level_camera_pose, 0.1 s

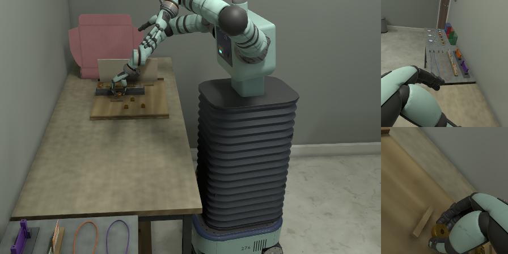R -322 820 1919, 1 100 0, -100 1 -3, 18, tips 13 24 105, 18 55 106, 3 55 105. L -152 402 1439, -78 63 -4, -24 -24 94, 81, tips 13 10 103, 18 -89 104, 3 -89 105. Base. Camera 860, 1 46 89, 100 -2 0
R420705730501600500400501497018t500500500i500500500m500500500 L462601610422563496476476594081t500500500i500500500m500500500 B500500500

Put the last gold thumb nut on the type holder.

R425697735501600500405501469004t501511497i499492498m500497499
